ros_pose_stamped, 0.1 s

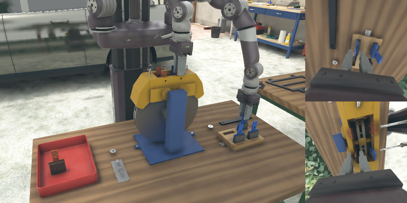R 399 38 1051, 1 0 -100, -100 -1 -1, 22. L 450 374 806, 1 0 -100, 100 1 1, 24. Base. Camera 1196 -398 1377, -82 33 -46, 37 93 1
right_pose: {position: {x: 0.3991, y: 0.0378, z: 1.0509}, orientation: {x: -0.711, y: 0.703, z: -0.003, w: 0.005}}
right_gripper: {position: 0.0218}
left_pose: {position: {x: 0.4499, y: 0.3743, z: 0.8059}, orientation: {x: 0.703, y: 0.711, z: 0.003, w: 0.001}}
left_gripper: {position: 0.0238}
base: {forward: 0.0000, left: 0.0000, turn_left: 0.000}

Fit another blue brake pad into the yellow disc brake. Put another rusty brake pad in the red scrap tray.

right_pose: {position: {x: 0.3991, y: 0.0387, z: 1.0510}, orientation: {x: -0.711, y: 0.703, z: -0.002, w: 0.005}}
right_gripper: {position: 0.0000}
left_pose: {position: {x: 0.4500, y: 0.3740, z: 0.8056}, orientation: {x: 0.703, y: 0.711, z: 0.003, w: 0.001}}
left_gripper: {position: 0.0000}
base: {forward: -0.0001, left: 0.0000, turn_left: 0.000}
